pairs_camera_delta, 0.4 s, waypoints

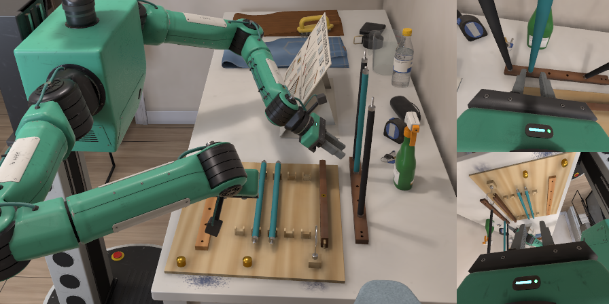R 11 83 1136, 11 26 96, -99 -2 12, 29. L 316 -5 1589, 82 53 22, -17 59 -79, 29. Base. Camera 1757, -5 -82 -57

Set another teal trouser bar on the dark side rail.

R: position x=+1 y=+1 z=+0 | L: position x=-45 y=+11 z=-13 rotation rx=+18.2 ry=+4.5 rz=+18.8 | base forward=+0 left=+0 turn_left=+0.0
